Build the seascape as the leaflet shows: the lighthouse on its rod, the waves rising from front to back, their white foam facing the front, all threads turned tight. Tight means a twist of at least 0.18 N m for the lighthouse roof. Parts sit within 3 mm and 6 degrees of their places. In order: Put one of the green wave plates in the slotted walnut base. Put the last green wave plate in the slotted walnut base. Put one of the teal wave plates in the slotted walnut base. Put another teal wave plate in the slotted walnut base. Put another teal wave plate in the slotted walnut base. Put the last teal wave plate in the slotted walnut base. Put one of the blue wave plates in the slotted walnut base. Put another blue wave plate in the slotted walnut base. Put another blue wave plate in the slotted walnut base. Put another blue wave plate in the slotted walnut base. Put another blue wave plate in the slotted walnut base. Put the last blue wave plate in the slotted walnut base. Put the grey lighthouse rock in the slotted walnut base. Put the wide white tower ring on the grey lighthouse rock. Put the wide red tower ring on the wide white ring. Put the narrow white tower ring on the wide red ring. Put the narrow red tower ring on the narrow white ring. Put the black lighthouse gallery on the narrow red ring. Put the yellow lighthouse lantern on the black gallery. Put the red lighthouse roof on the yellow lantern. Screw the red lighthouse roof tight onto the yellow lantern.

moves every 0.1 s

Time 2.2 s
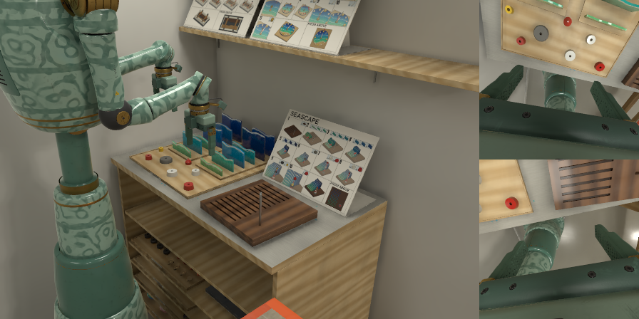C525 R468647592500600500567500426110e413600544 L426638673499600500567500426110e362592641

hold
L493500501
L484501503
L473503505500502500500
L464503507500504500500
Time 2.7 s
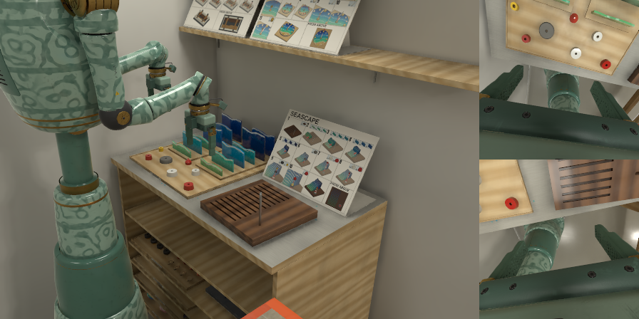C525 R468648592500600500567500426110e413600544 L418639674500600500566500425110e357594640

L457504508500506500500
L452504509500509500500
L450505510500511500500
L449505510500511500500e455507504
L449505510500511501500e454503506
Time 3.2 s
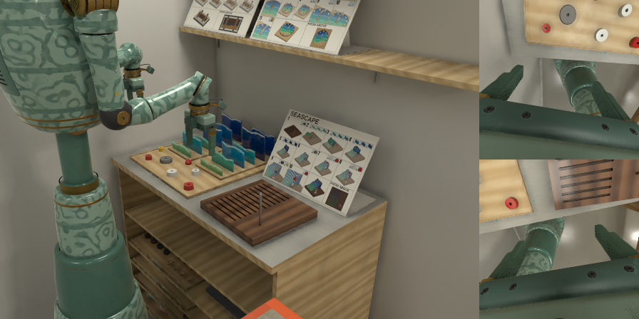C525 R468648592500600500567500426110e413600544 L392641679500600500551500414110e336599639

L449505510500511501500
L452505509500510500500
L457504508500508500500
L464503507500505500500
L472503506
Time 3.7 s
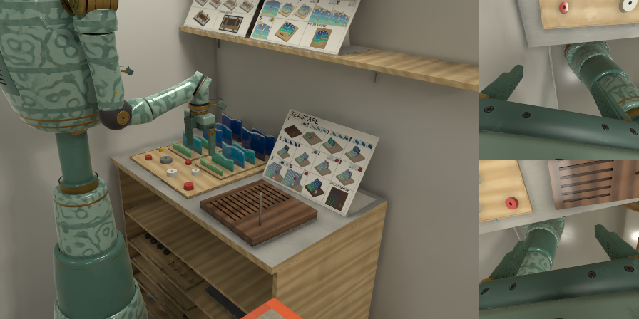C525 R468647592500600500567500426110e413600544 L371642683500600500539500408110e313598641

L482502504500501501500
hold
hold
hold
hold
hold
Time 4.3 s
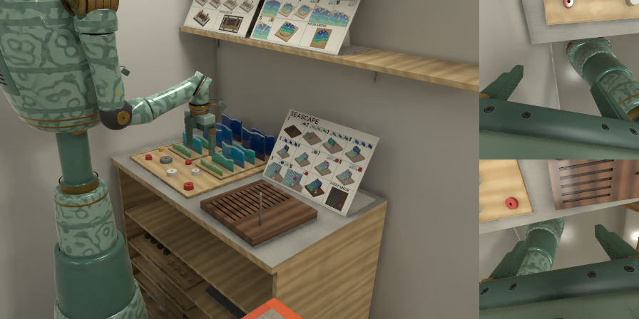C525 R468648592500600500567500426110e413600544 L366643684500600500538500407110e309597641

B500501495
B500501486
B500502476
B500503468
B500505460
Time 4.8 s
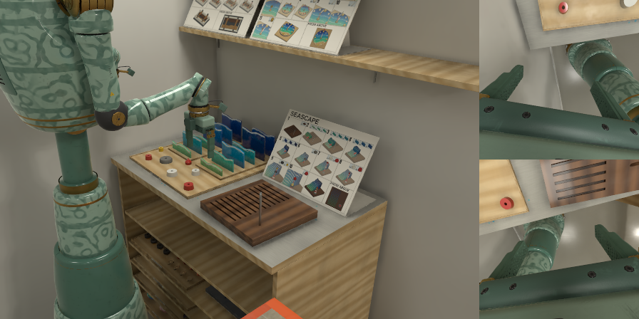C525 R468648586500600500563500422110e410600542 L372643684500600500532501405110e313597645

B500505451
R499499500 B500506444
B500506437
B500507431
B500508426
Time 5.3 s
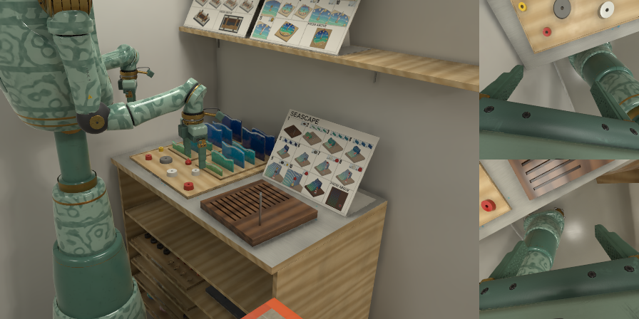C525 R464647567500600500545500410110e399600536 L392643683500600500511500401110e326597657

B500508423
B500508419
B500508417
B500509416
B500509417
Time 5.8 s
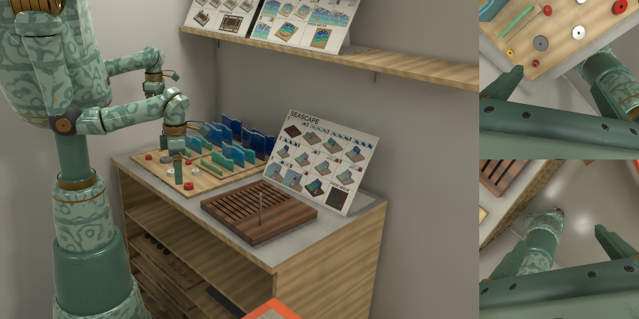C525 R453647541501600500516500401110e381600531 L419643674500600501481501402110e348597669

B500509418
B500508421
B500508424
B500507428
B500507433
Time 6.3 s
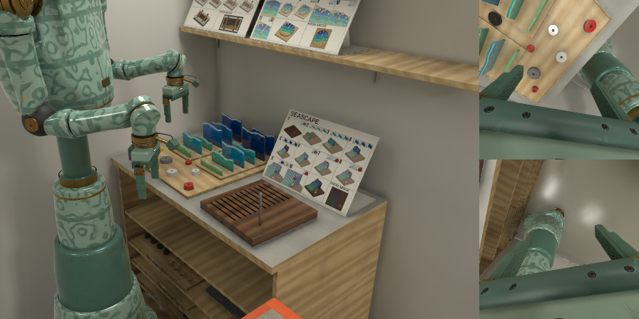C525 R436647521501600500487500401110e364600532 L441643658500600501454500411110e371597674

B500506439
B500506446
B500505454
B499504462
B499503471
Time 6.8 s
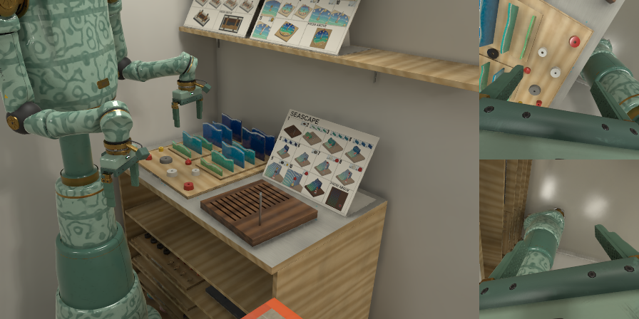C525 R422647512501600500470500405110e353600535 L451643646500600501439500421110e387597673

B500502480
B500501489
hold
hold
hold
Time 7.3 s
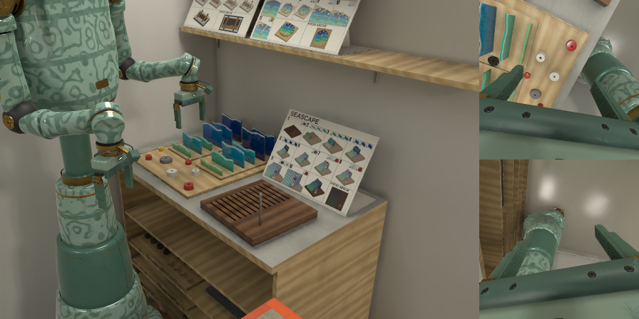C525 R418647510501600500465500406110e351600536 L454643642500600501435500424110e390597673

hold
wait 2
R500501500
R500503500 L500499500
R499505500e500506500 Le500506499
R499507500e500509501 Le501510498
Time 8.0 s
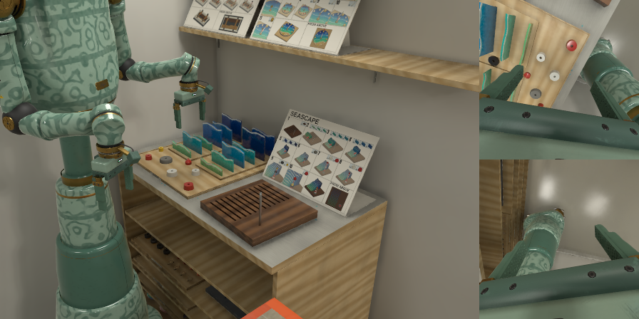C525 R418649510501600500465500406110e351601536 L454643642500600500435501424110e390598673

R500509500e501511501 Le501512497
R500510500e501511500 L500499500e501512497
R500512500e500513500 Le502514497
R500514500e500515500 Le503516496
R500516500e500517500 L500499500e503518495
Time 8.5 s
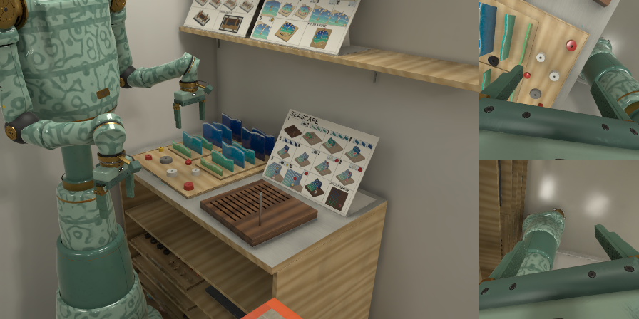C525 R418656510501600500465500406110e351608536 L454643642500600500435500424110e391605671

R500518500e500518501 Le504520495
R500519500e500520501 Le506520496
R500520500e500521500 Le509520502
R500520500e500521500 Le516515516
R500521500e500521500 Le522509530
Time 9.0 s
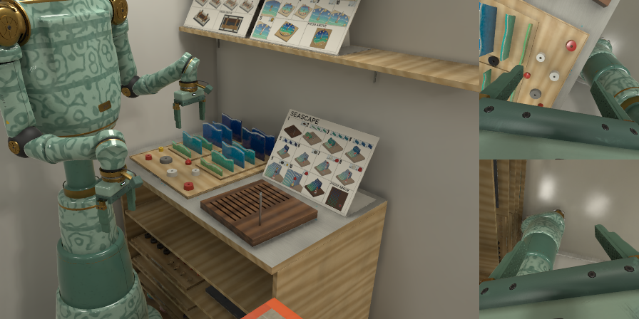C525 R418667509501600500465500406110e351618536 L454643641501600501435501424110e395615672

R500522500e499521500 Le526504537
R499523500e499521499 Le528500537
R499523500e499521499 L499500501e527498533
R500522500e499521499 Le525498528
R500522500e500521499 Le524498523
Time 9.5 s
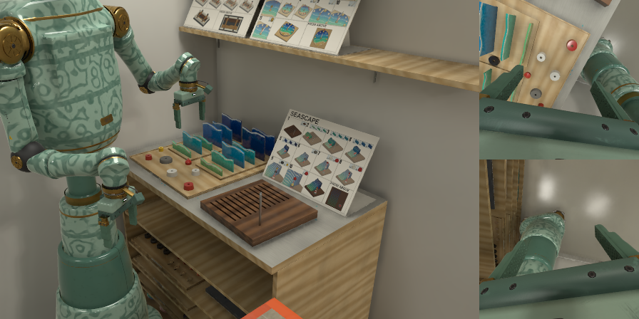C525 R418679510501600500465500406110e350629536 L454643642501600501435501424110e408616690

R500522500e500521499 Le523498520
R500521500e500521500 Le522499517
R499520500e500521500 Le521499515
R499519500e500521501 L499500501e519499513
R500518500e501521501 Le518499511
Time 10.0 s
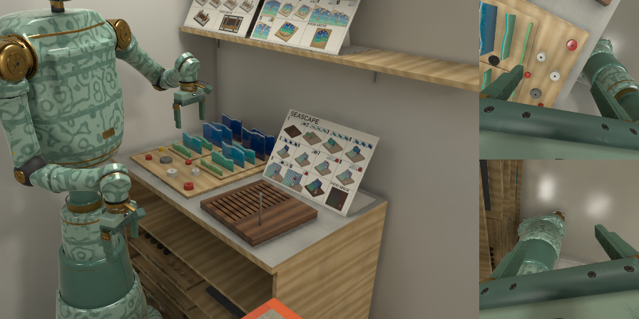C525 R418689510501600500465500406110e350641536 L454643642501600501435501424110e420615699

R500517500e502521502 Le518500510
R500515500e502520502 Le517500508
R500513500e501516501 Le513500506
R500511500e500512500 L500500500e509500504
R500510500e500509500 Le507500502
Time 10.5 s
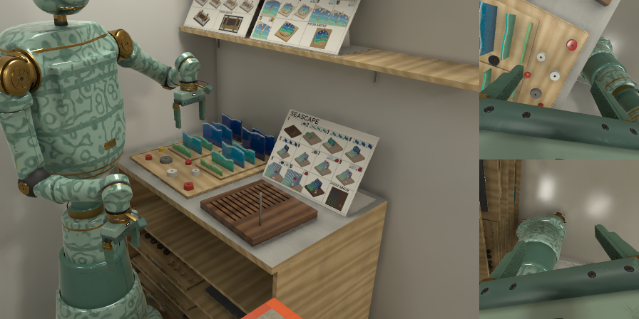C525 R418697510501600500465500406110e351650536 L454643642500600500435501424110e427615703

R500508500e500507500
R500506500e500505500
Re500504500
hold
hold
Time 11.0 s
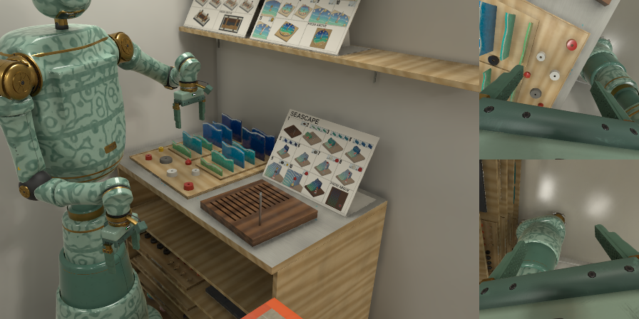C525 R418699510501600500465500406110e351653537 L454643642500600500435500424110e429615704

hold
L500502501500500500460
L503508505500500500460
L506515511500500500460e485508504
L508523517500501500460e478511506
L510528521500502500460e473514505
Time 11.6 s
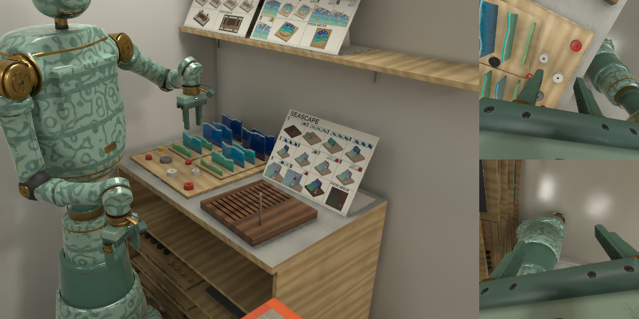C525 R418699509501600500465500406110e351653537 L456649646500600500434500425035e423618705

L512533524500504500487e471516503
L514536526500505499500e469520497
L514539526500505499500e467529487
L513541526501506500500e468534478
L511542525501506500500
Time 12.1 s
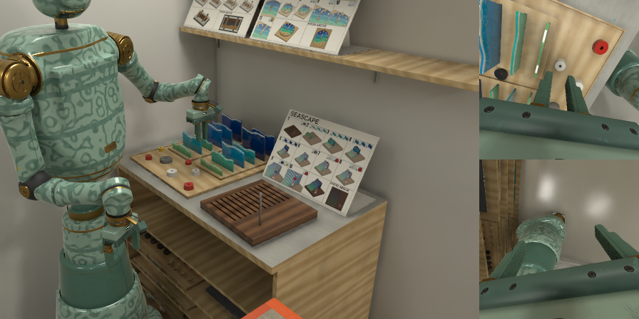C525 R418699510501600500465500406110e351653536 L462666658500600499429499430022e407631701

L510542523500505499500
L508540520500505499500
L507536516501504499500
L505529510e493510486
L503522505e496508489
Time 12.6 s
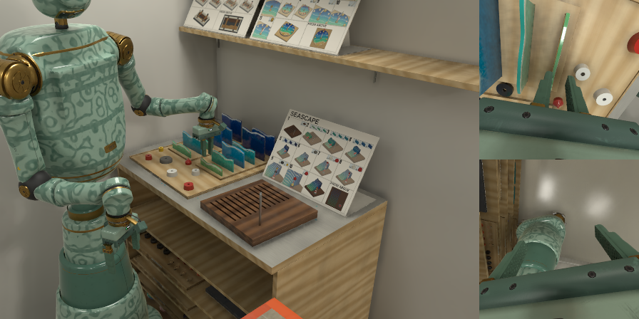C525 R418699510501600500465500406110e351653536 L467688669499600500423499436022e399640690

L502512501
hold
hold
L500500500500501500500
hold
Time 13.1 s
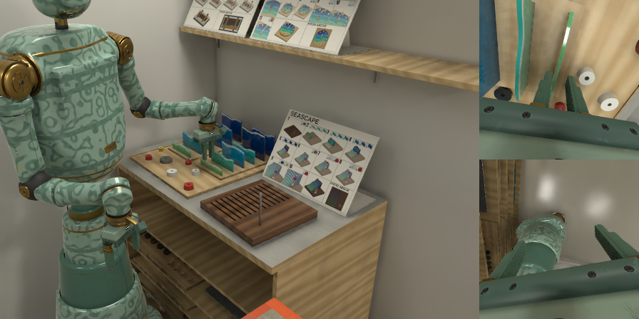C525 R418699510501600500465500406110e351653537 L467691670500600500423500437022e398642689

hold
L502510500
L504520500
L503522500
L501518500
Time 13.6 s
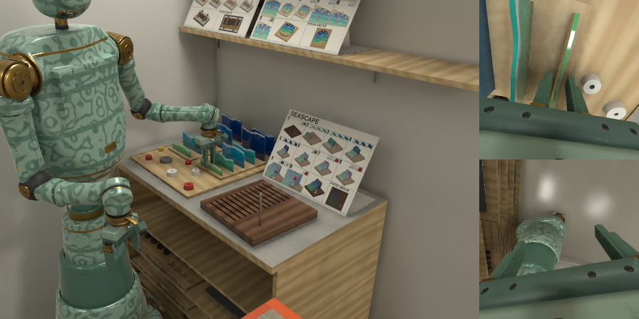C525 R418700510501600500465500406110e351653537 L468699670499600500422500437022e399643687

L500510500
R499500500 L499503500
hold
L500500500
L500500500500500499478
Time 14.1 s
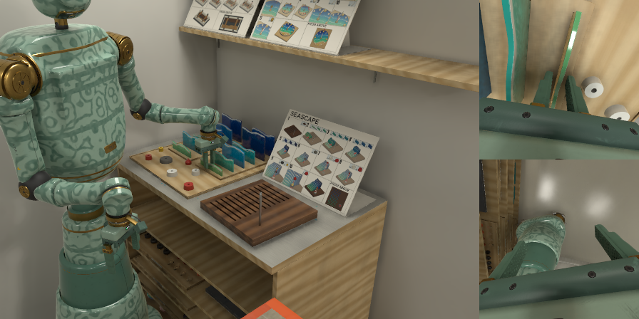C525 R418700510501600500465500406110e351653537 L468701670500600500422500437022e399643687

hold
L500499500500500500500
hold
hold
hold
L499493500
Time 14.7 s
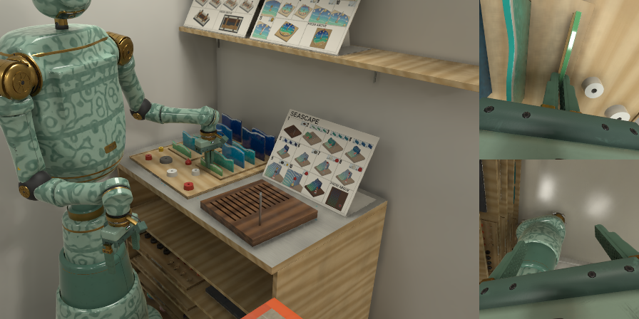C525 R418700510501600500465500406110e351653537 L468701670500600500422500437005e398643687

L500485499
L501478495e503499500
L502474488
L503473476
L505474465
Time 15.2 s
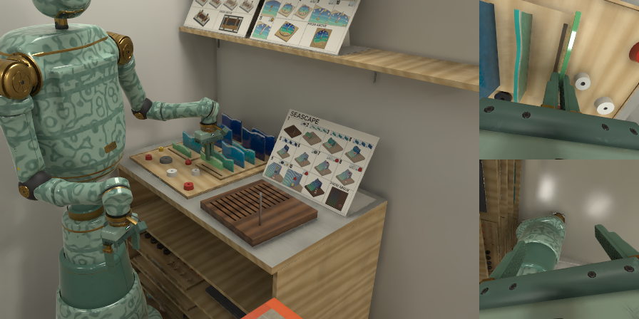C525 R418700510501600500465500406110e351653536 L469690665500600500422501437005e401642686

L507478457
L507482452e523505477
L506488449499501500500e522506471
L507494448e521506468
L507499448e520505465
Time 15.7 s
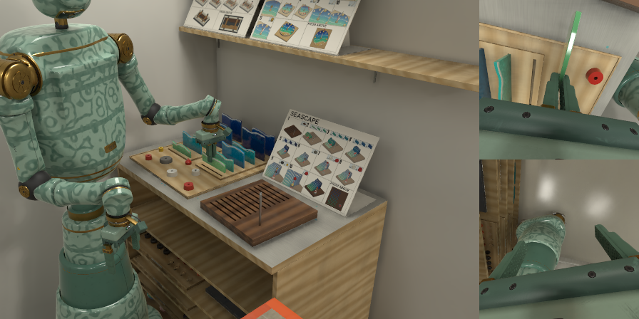C525 R418700510501600500465500406110e351653536 L473682639500600500422500437005e413645674

L507500447500501500500e518504463
L508501447e517502462
L508502447e516499461
L508503448
L508504448
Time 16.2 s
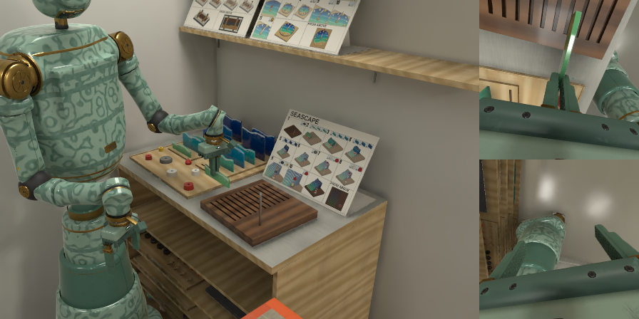C525 R418700510501600500465500406110e351652536 L478683611500600501422500438005e423645653

L508506449
L508507449499501499500
L507507453
L506509459
L505511469
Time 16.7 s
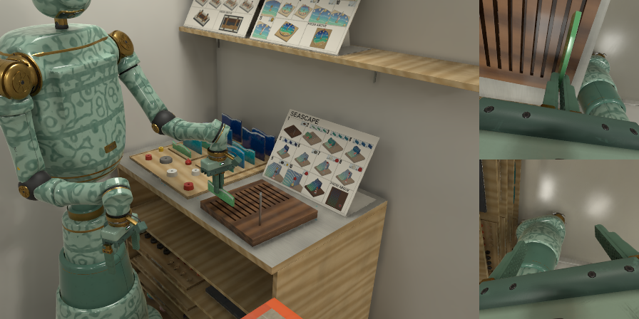C525 R418700509501600500465500406110e351652536 L482687588500600500421500439005e431639635

L504512479
L502508490
hold
hold
hold
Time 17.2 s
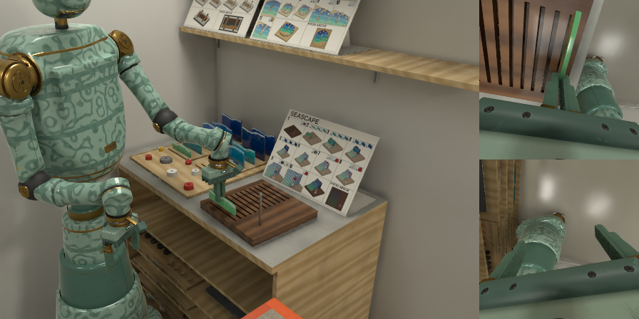C525 R418700510501600500465500406110e351652536 L483691580500600500421500439005e433637631

hold
L500502500499500499500
L501504500498500498500
L500505500498500498500
L500505500498500499500
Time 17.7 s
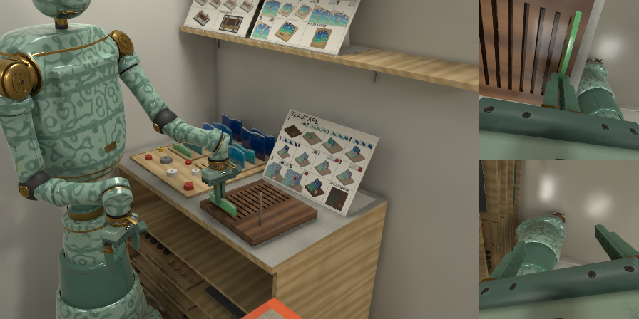C525 R418700510501600500465500406110e351652536 L483692580502600497421500439005e432638633

L500505501498500499500
L501504501
L501504500
L500504500
L499505501
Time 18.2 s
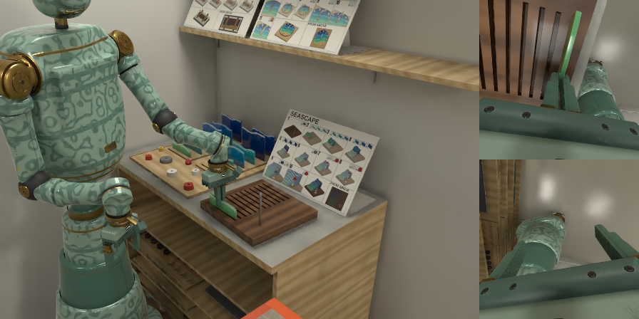C525 R418700510501600500465500406110e351652536 L484695580503600496421500439005e432638634

L498505502
L498504502501500500500
L499504501
L500505500502500501500
L500505500503500502500
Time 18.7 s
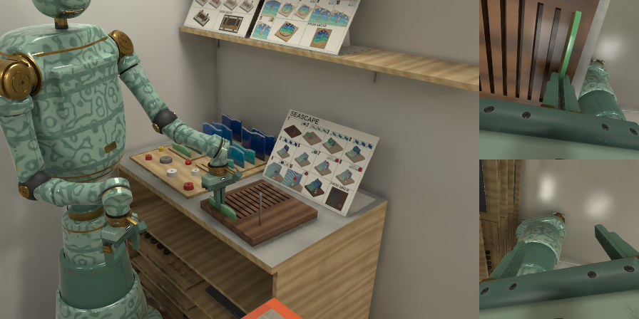C525 R418700509501600500465500406110e351652536 L483698580502600498421500439005e432638633

L500503500503500502500
L501502500
hold
L500501500500500500500
hold
hold
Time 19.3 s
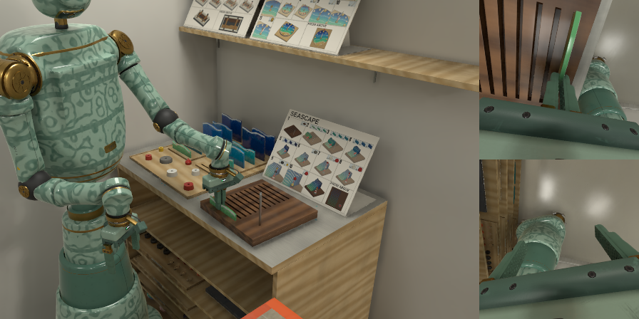C525 R418700510501600500465500406110e351652536 L483698580500600500421500439005e433637631

L500501500500500500510
L500501500500500500505
L500500500
hold
hold
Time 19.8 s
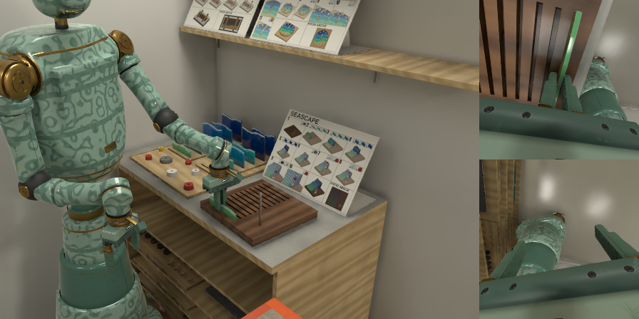C525 R418700510501600500465500406110e351653536 L483699580500600500421500439010e433637631

hold
L500486500
L499472503
L497469516
L494475532
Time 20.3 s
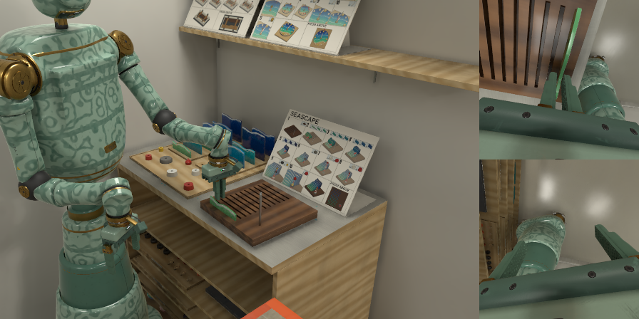C525 R418700509501600500465500406110e351652536 L483690583501600500421500439010e432638633

L491480544
L490482550
L490484553
L490486553e486509536
L489488553501499501500e494502548
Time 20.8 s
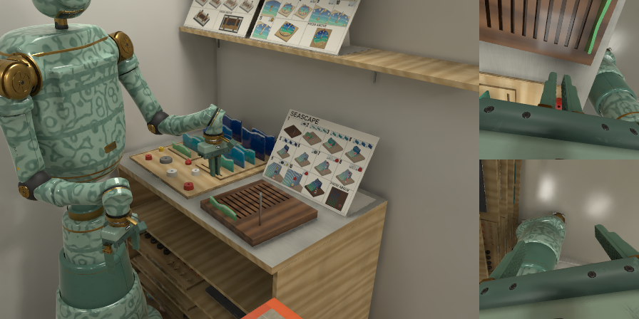C525 R418700509501600500465500406110e351653536 L478680608501600500421501439010e423645650

L489489553e502492563
L488490554e504481572
L486491554e501475572
L484492553e491477563
L483493552e480482551
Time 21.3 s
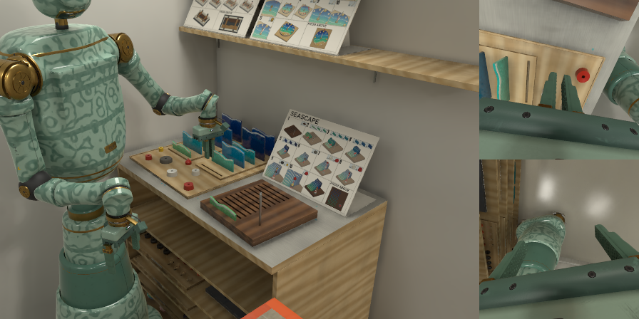C525 R418700510501600500465500406110e351653537 L470674638501600500421501438010e421637685

L483494552500499501500e473484543
L482496552e468484538
L481499552e463486533
L479501551e459489527
L477504550e455492520
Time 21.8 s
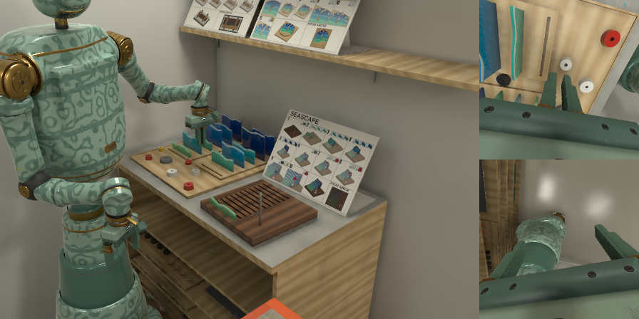C525 R418700510501600500465500406110e351653536 L460673665501600500422500438010e403630703

L476506550e453495512
L475508549e453497505
L475509548501499500500e454499500
L474511548e457499496
L473512548e460499493
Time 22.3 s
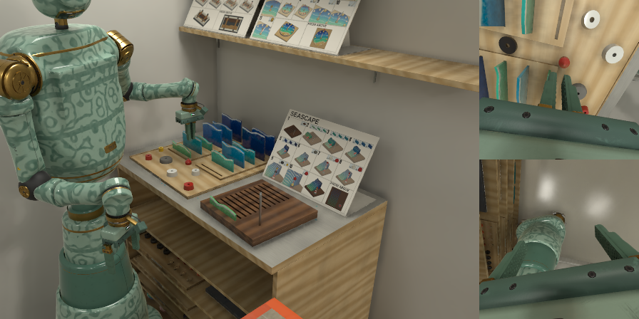C525 R418700510501600500465500406110e351653536 L447677690501600500422500437010e378628705

L473514546e464500490
L473515545e470500489
L476516541500499501500e476501489
L479516535
L484515526
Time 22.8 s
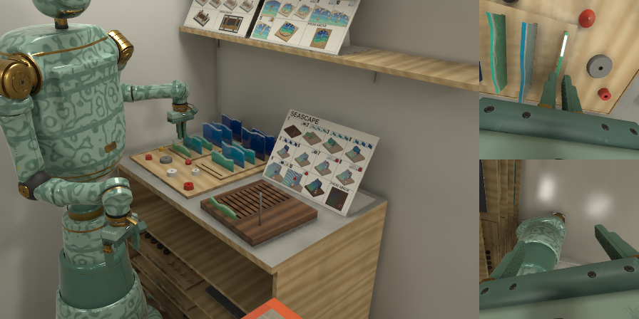C525 R418700510501600500465500406110e351652536 L435684710500600499422500437010e364628700

L487514518501500500500
L492508510
hold
L499500501
hold
Le500504497
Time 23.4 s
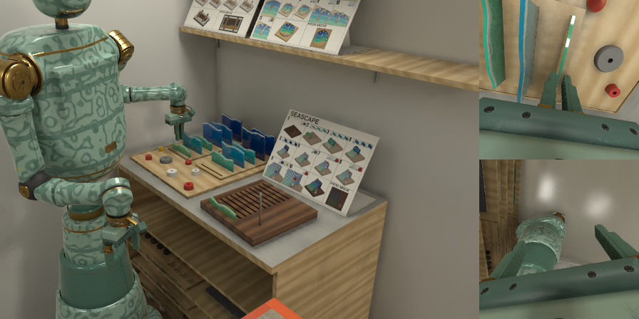C525 R418700509500600500465500406110e351652536 L432688715500600500422500437010e362629699

Le503513486
Le507522476
L502500499e510526470
Le513526469
Le513520473
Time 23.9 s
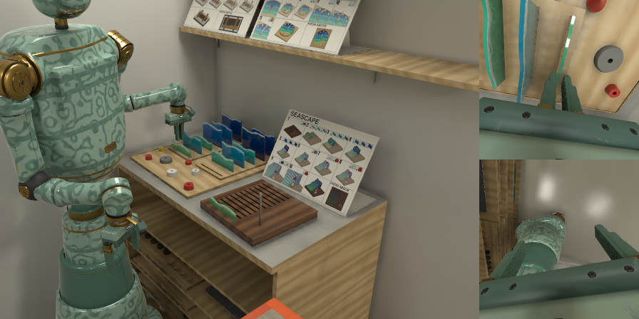C525 R418700510501600500465500406110e351653536 L432688715500600500422500437010e366639687

hold
hold
hold
L500514499500500500512
L499527499
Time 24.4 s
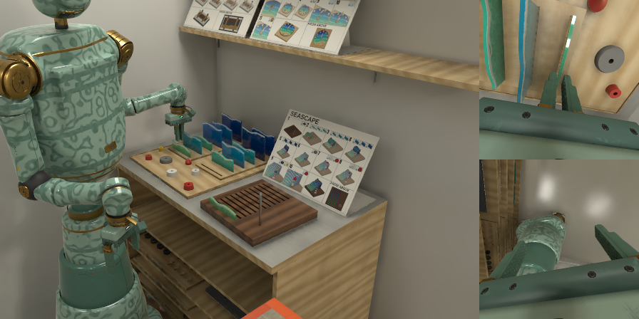C525 R418700510501600500465500406110e351653536 L432690715500600500422500437018e368642683

L499530499
L500524500e503505491
L500514500
L500505500
hold
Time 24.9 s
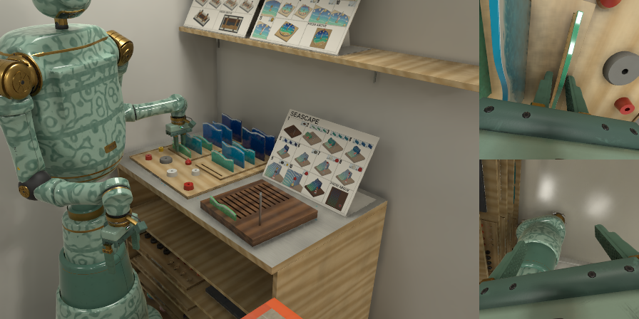C525 R418700510501600500465500406110e351653536 L432701715500600500423500437022e369644679

hold
L499499500500500500478
hold
L500500500
hold
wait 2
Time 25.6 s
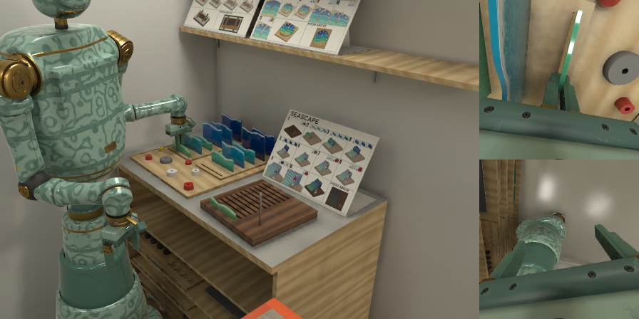C525 R418700510501600500465500406110e351653536 L432701715500600500423500437005e369644679

L500493500
L500485499
L502476495
L505471488
L510470477
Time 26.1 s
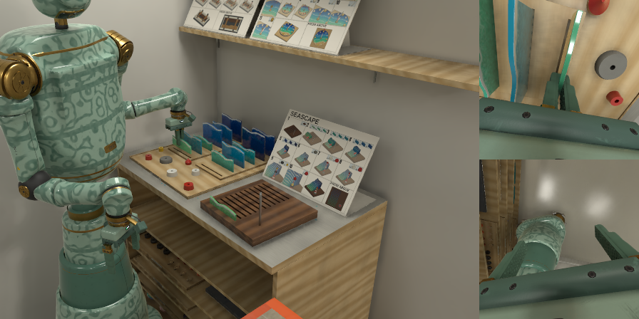C525 R418700510501600500465500406110e351653536 L433692712500600500423500437005e368643681

L515473467e508503497
L519478459500501500500e512506495
L521483453e514505499
L522487450e513497514
L522489449e517490527
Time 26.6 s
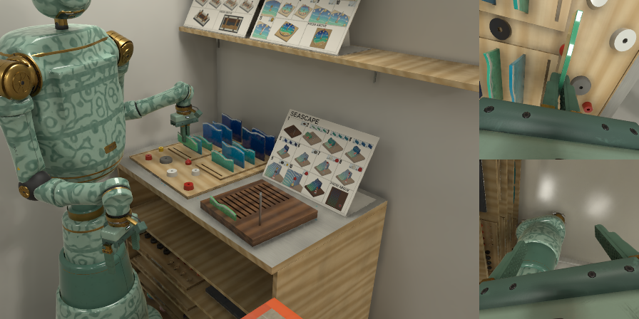C525 R418700509501600500465500406110e351653537 L443681690500600501422501437005e373644682

L521492449e523492523
L520494448e531493520
L520494447e537492519
L519494448499501500500e542493513
L517496447e543498501
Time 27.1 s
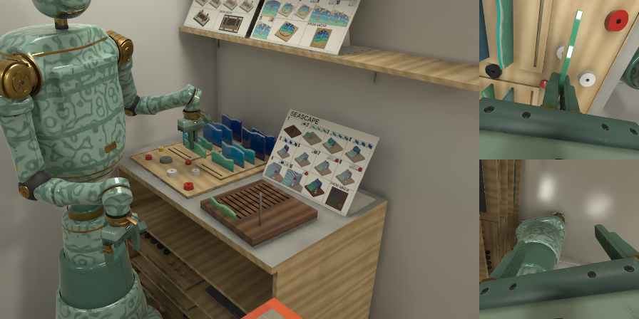C525 R418700510501600500465500406110e351653536 L454678663500600501422501438005e390640692

L517499447e545499495
L518501446e543502484
L519503447e537507471
L520504448e532510461
L521505448e529510456
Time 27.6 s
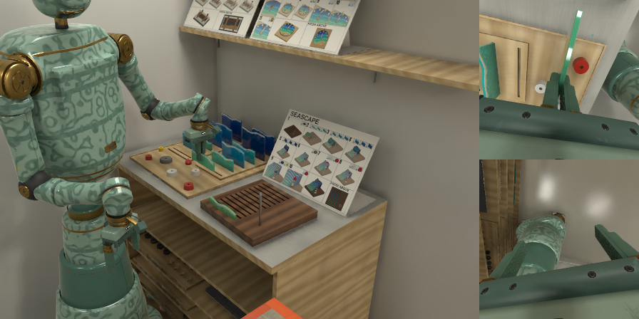C525 R418700510501600500465500406110e351653536 L464679636500600501421500438005e411642681

L522505448499501500500e527508454
L522505448e525505452
L522506448
L523507448500500499500
L523507448
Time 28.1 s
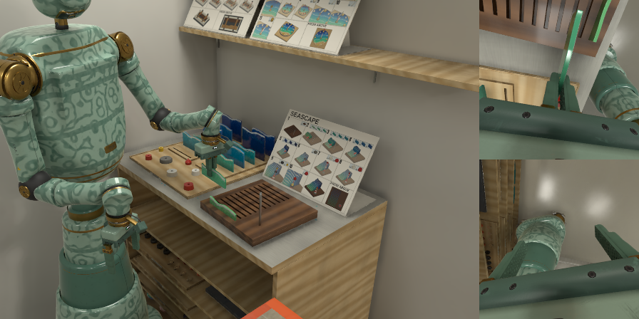C525 R418700510501600500465500406110e351653537 L476683609499600501421500439005e425644657

L522508450
L521509453499501499500
L519510458
L515511467
L511511477
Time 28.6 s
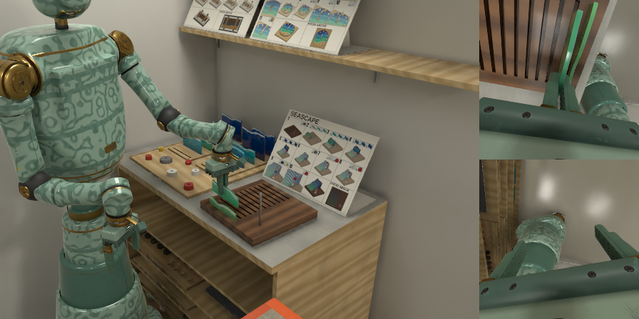C525 R418700509501600500465500406110e351653537 L486688586499600501421500439005e435636637

L506507489
L502503496500500499500
hold
hold
hold
